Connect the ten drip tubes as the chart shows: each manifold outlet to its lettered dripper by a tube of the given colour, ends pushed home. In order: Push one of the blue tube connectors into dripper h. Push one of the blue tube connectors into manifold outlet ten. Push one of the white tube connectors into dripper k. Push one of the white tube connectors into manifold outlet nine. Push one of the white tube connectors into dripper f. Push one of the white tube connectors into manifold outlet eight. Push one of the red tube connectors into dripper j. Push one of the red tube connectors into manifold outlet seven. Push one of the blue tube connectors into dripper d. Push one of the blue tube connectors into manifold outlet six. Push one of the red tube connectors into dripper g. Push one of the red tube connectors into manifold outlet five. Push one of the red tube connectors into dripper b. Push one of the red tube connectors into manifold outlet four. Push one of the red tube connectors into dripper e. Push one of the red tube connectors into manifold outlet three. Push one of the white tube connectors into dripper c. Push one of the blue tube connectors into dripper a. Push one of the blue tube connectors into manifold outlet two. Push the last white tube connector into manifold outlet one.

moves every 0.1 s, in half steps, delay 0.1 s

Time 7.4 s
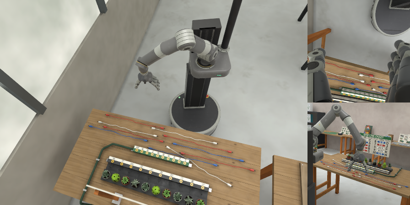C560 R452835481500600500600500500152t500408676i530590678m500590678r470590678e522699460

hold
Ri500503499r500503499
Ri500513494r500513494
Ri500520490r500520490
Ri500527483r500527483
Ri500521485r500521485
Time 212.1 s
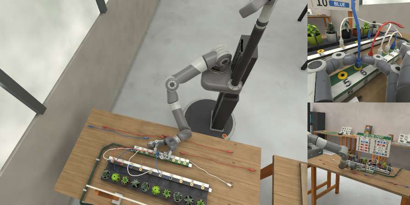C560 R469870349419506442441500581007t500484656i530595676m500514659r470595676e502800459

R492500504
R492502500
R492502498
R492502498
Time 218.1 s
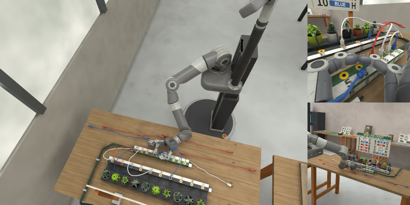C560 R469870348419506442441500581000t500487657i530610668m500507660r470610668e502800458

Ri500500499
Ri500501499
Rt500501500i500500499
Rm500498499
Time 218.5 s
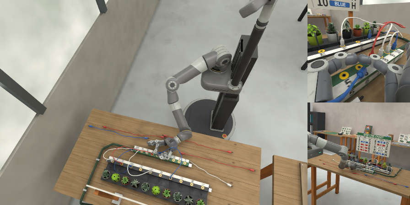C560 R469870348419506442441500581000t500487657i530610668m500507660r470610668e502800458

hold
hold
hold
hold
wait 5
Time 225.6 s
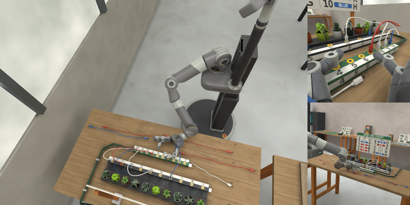C560 R481870354419506442441500581071t500452674i530623659m500546677r470623659e502804463

R524500513
R527500517
R529500521
R533500527e501512516
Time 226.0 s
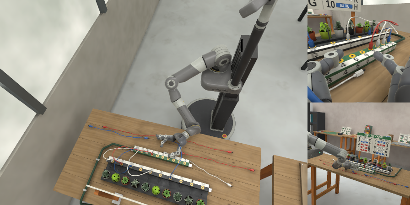C560 R488870358419506442441500581071t500452674i530623659m500546677r470623659e502807467

R537500531e501514518
R535500531
R531500527
R523500521e502510510
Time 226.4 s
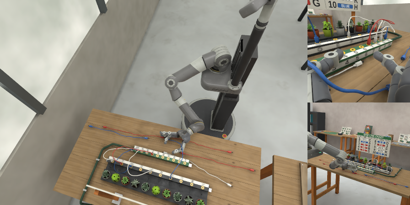C560 R495870365419506441441500581071t500452674i530623659m500546677r470623659e502810471

R514500514
R508500506e500498496
hold
hold
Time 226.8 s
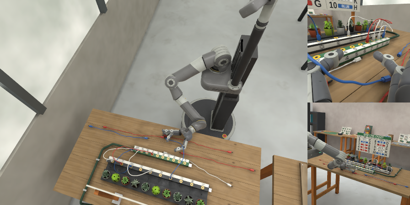C560 R498870367419506442441500581071t500452674i530623659m500546677r470623659e502811471

hold
hold
Re500494494
Re497480478
Re495466464
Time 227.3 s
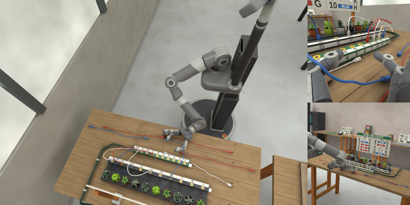C560 R498870367419506442441500581071t500452674i530623659m500546677r470623659e502810471

Re497462458
Re498460456
Re500462456
Re504464456
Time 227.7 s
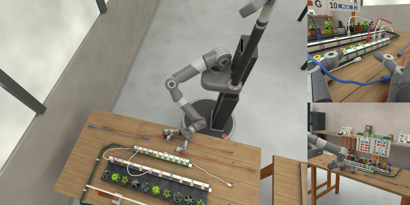C560 R498870367419506441441500581071t500452674i530623659m500546677r470623659e502800459

R500500500e506464456
Re510466454
Re512466454
Re514464453
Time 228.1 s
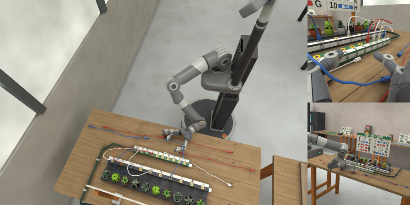C560 R498870367419506441441500581071t500452674i530623659m500546677r470623659e503794452

Re518464451
Re520464451
Re524468451
Re528466449
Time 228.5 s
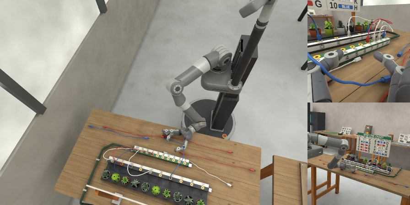C560 R498870367419506441441500581071t500452674i530623659m500546677r470623659e508784439

Re532464447
Re534472451
Re538472451
R502500502502502500500e538468453
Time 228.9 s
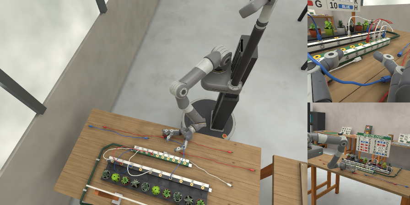C560 R498870367419506441441500581071t500452674i530623659m500546677r470623659e516777428

R504504502506502498500e533474463
R506506504512502496500e523472475
R512508508520504493500
R520512507524504493500
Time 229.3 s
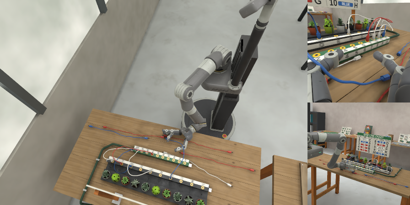C560 R499871368419511442442496581071t500452674i530623659m500546677r470623659e522771421

R526512505524502493500
R532512503524502493500
R538510501518502493500
R544506498510502496500
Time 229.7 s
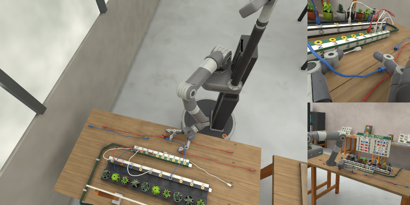C560 R504874369419523446442485580071t500452674i530623659m500546677r470623659e524767419

R550502494504500498500
R552502494
R552502492e525512479
R550500492
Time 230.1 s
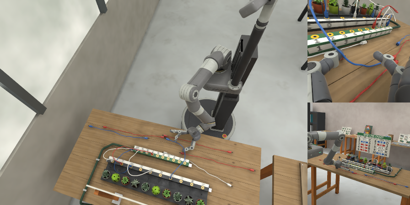C560 R516875368419527448442483580071t500452674i530623659m500546677r470623659e529768415

R544500494
R536502497
R524500497
R516500497
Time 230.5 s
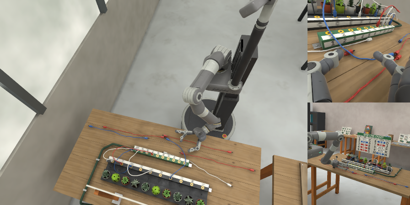C560 R525875367419527448442483580071t500452674i530623659m500546677r470623659e533770412

hold
R502500500
hold
hold
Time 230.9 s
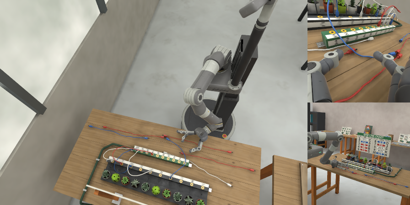C560 R527875367419527448442483580071t500452674i530623659m500546677r470623659e534771412

hold
hold
hold
hold
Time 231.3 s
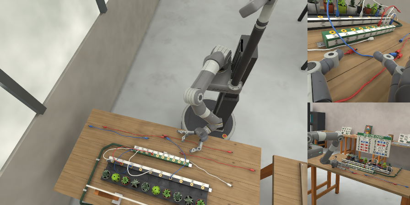C560 R527875367419527448442483580071t500452674i530623659m500546677r470623659e534771412

hold
hold
hold
hold
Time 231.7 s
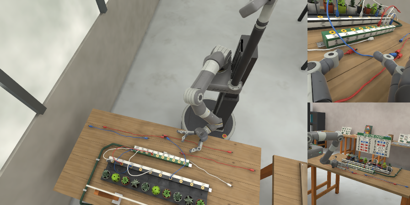C560 R527875367419527448442483580071t500452674i530623659m500546677r470623659e534771412

hold
hold
R500494502t500505493i500502498m500494491r500502498
R502488506t500510488m500488483
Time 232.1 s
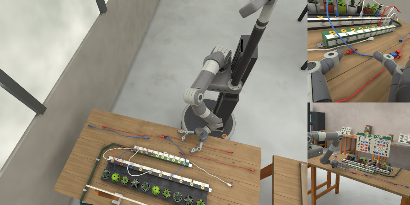C560 R527875367419527448442483580071t500452674i530623659m500546677r470623659e534771412

R502480512504500500500t500512485m500489485
R503472518508500502500t500510489m500490492
R503466522516500501500m500490498
R501464524526500501500t500503497m500489499
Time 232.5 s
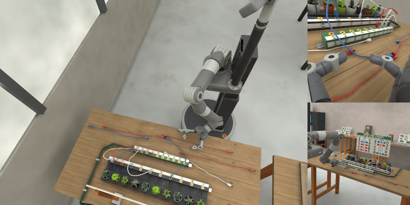C560 R527870370419529449442479579041t500466659i530622659m500530660r470622660e533763413

R497466524538500503500t500502500m500495500
R495466524546498502500t500505502m500495500e481436527
R493468524548496500500t500508501
R491470524548494498500t500506500m500498500
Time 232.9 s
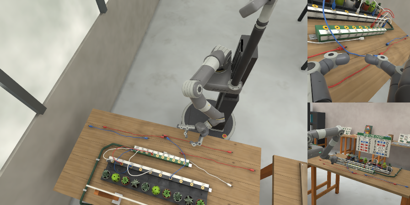C560 R527863376419542458442455568028t500470658i530622659m500522660r470622660e529749418

R485474521550492496500t500504500
R479480517550490496500t500503500e474452545
R470486513550490494500t500501499i500502498m500496498r500502498e468464549
R466492511550488492500t500502500i500503497m500499500r500503497e468470549
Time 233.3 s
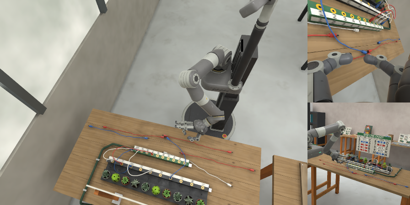C560 R523858380423557472437435542022t500476658i530622660m500521660r470622660e524738427

R460494509548486490500t500502499i500502498m500496499r500502498e466476551
R458498507544484486500t500501500i500505496m500502501r500505496
R454498508539482481500
R452498512535482473500i500503497r500503497
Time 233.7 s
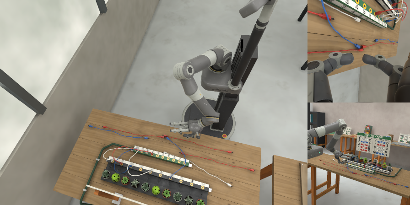C560 R515857382429568484430430515018t500477657i530622660m500518659r470622660e518734436

R450498512527480467500
R446500510521480463500e447500600
R448506508519480461500e449518594
R452512506515478461500e449540590
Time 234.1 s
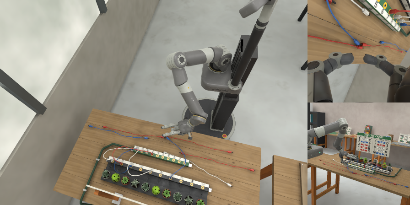C560 R505858384448585493416447489020t500477658i530625657m500520660r470625657e508732454

R454520502513478460500e451560580
R454530500511478458500e458572561
R458538497509478460500e467576543
R466544497507480466500e475582525
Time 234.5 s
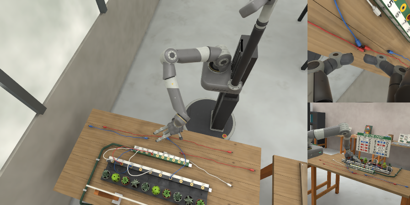C560 R495862385477597497408477470020t500477658i530625657m500520660r470625657e498743470

R474546499505484474500
R482546499501490482500
R490538500502494490500
R496528500
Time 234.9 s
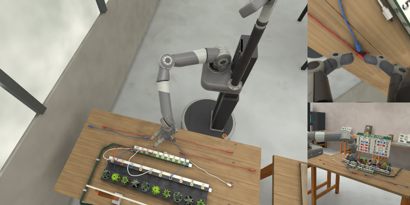C560 R489873384500600500409500457020t500477658i530625657m500520660r470625657e494761472

R500516500
hold
hold
R500500500498502500500
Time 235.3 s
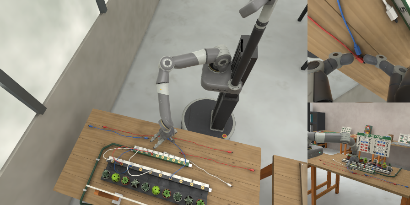C560 R489876384500600500410500457020t500477658i530625657m500520660r470625657e494762472

R500510500498506500500
R500520502500510500500
R500528504500514500500
R502534504500516500500
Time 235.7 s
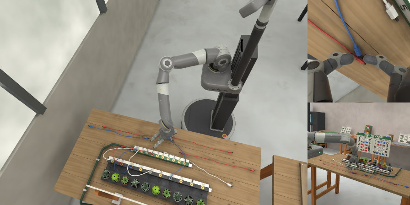C560 R489879384500600500408500461020t500477658i530625657m500520660r470625657e494764472

R502532504500512500500
R500524500
R498516500
R500510502
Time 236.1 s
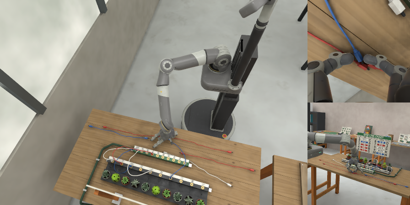C560 R489886385500600500405500469020t500477658i530625657m500520660r470625657e494767470

hold
hold
hold
R500502500t500505500m500495500
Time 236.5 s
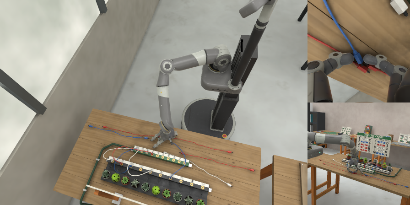C560 R489887385500600500405500468020t500477658i530625657m500520660r470625657e494768470

hold
Rt500505500m500495500
Rt500502499i500499501m500495498r500499501
Rt500506496i500494505m500488493r500494505
